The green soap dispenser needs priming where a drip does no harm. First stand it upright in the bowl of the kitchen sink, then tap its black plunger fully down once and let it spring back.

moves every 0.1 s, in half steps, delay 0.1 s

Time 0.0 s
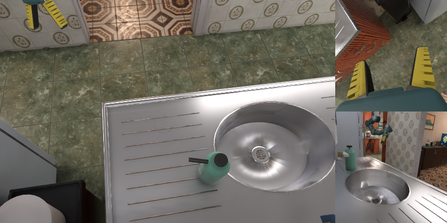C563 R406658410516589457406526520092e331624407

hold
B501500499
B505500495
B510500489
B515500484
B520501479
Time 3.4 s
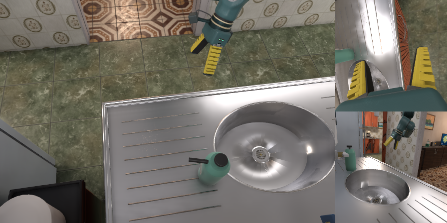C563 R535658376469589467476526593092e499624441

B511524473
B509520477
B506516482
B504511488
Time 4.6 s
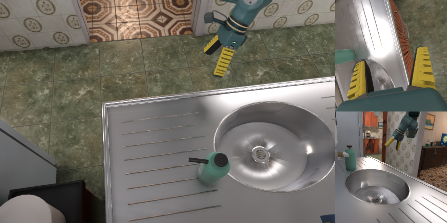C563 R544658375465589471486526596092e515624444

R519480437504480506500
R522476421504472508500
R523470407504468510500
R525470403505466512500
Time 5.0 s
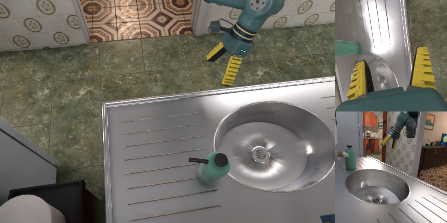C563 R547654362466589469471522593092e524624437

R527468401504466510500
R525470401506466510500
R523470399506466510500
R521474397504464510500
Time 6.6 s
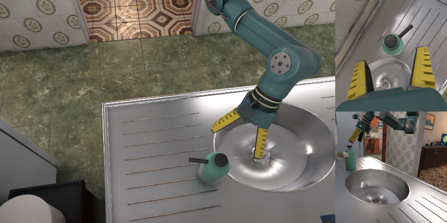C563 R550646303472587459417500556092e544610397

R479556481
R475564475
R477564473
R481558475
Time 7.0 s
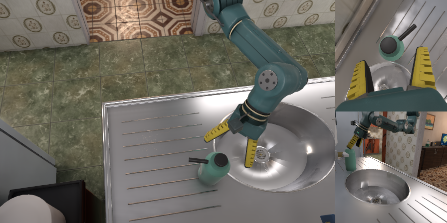C563 R546657299472587459417500556092e543612394

R485544479
R489532485500500500460
R494520490500500500460
R496510494498500500460
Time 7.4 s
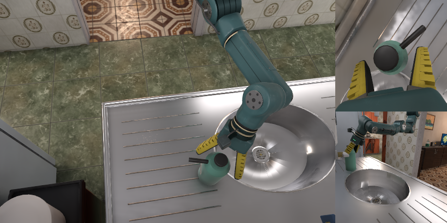C563 R543667295472587459418499557091e543614391

R498504498498500500460
R500500500500500500460
R502500502500500500490
R502500502500500500490
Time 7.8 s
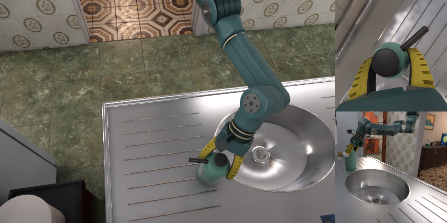C563 R542668294471587459418500557068e543614390

R502500500500500498490
R500500500
hold
hold
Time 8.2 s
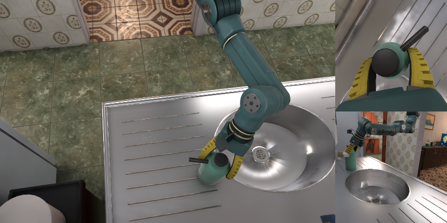C563 R542668294472587459418500557068e542614390

R502488502
R504474504
R508458502
R508448500
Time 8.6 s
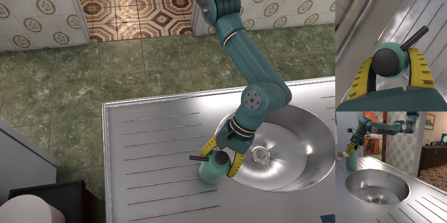C563 R543665295472587459418500557068e542614391

R506456502
R504472502
R502486502
hold
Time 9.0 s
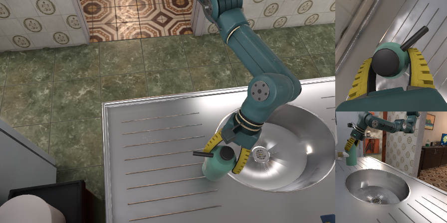C563 R544658296472587459418500557068e543612391

hold
hold
R514498509500494502500
R531498522500488502500
R550498538500484500500
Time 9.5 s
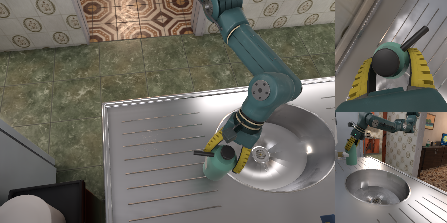C563 R544658296472587459417500556068e543612392

R560496547500478500500
R573498554500474500500
R577500560500472500500
R579498562502472500500
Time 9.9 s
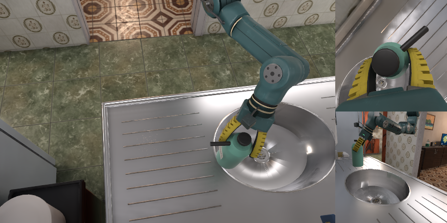C563 R558658306479586454409500541068e544616402

R579498562502472500500
R581504560500472500500
R579514558500472500500
R571530555500474500500
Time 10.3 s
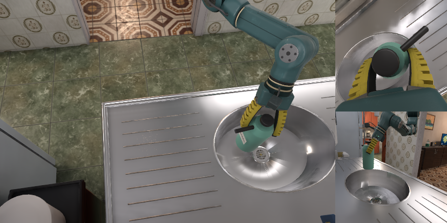C563 R575658320489587451402500521068e545619412

R563544549500476498500
R548566538502482498500
R533578522500488500500
R517588511500494500500
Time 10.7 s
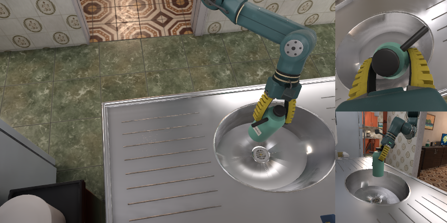C563 R589668331498587450400500504068e545623418

R506590506
R500588500
R500582498
R500572500
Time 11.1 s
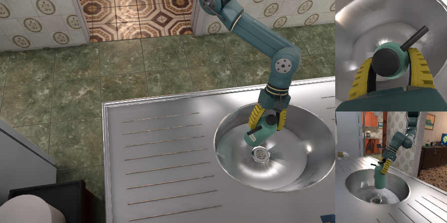C563 R591688332499587450400500501068e546628418

R498556500
R500534500
R500520498
R500508498
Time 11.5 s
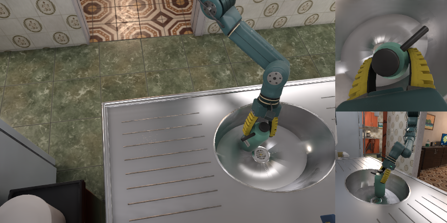C563 R591702332499587450400500501068e547632417

R500502500
hold
hold
R500502500500500500522
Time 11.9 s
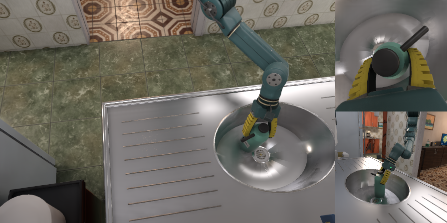C563 R591703332499587450400500501068e547632417

hold
hold
hold
hold
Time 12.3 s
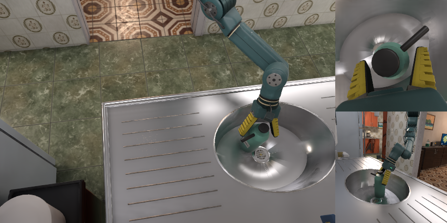C563 R591703332499587450400500501092e547632417

hold
R498492504
R499478514
R499458526502500500460
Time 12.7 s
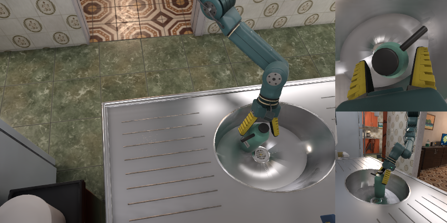C563 R591701333499587450400500501092e547632417

R502438534502500500460
R501426530500500500460
R501424520500500502460
R500434508500500502460
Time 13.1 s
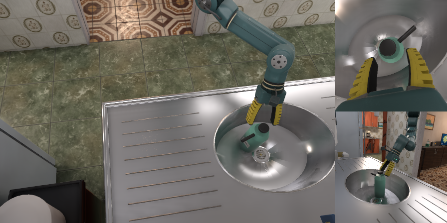C563 R591688339500587450400500501059e542630423

R502450498500500500460
R500470496500500500462
hold
hold
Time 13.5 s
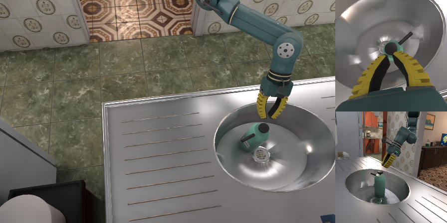C563 R591678339500586450400500501003e542628424

hold
hold
R499500484
R500502468
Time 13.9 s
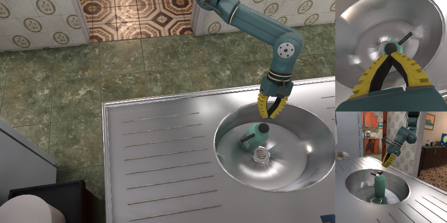C563 R591678339500587450400500501000e542627424

R500506458
R500514462
R499524476
R500530492500500500500
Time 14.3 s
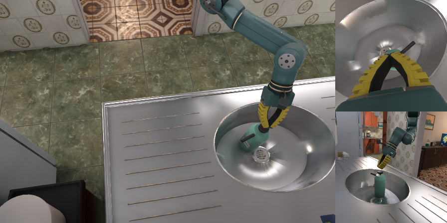C563 R591681331500587450400500501000e545627418

R498532500
R498528500
R498528502
R498528502
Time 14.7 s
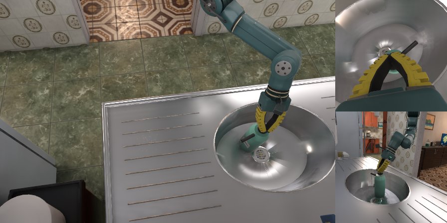C563 R591687330500587450400500501000e546628417

R498520502
R496516504
R496498502
R498476500
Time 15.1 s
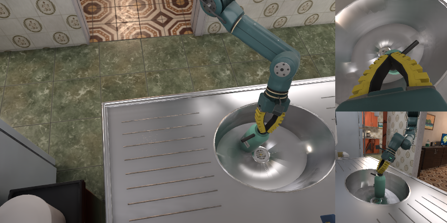C563 R591688330500586450400500501000e546629417

R500460498
R500458498
R502470500
hold
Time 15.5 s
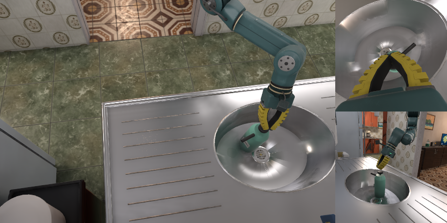C563 R591680330500587450400500501000e546627418

R500500500
hold
hold
hold
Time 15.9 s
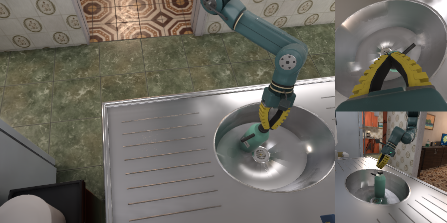C563 R591679330500587450400500501000e546626417

R500488510500500500540
R501472520500500500540
R500460536500500500540
R500454550500500500540
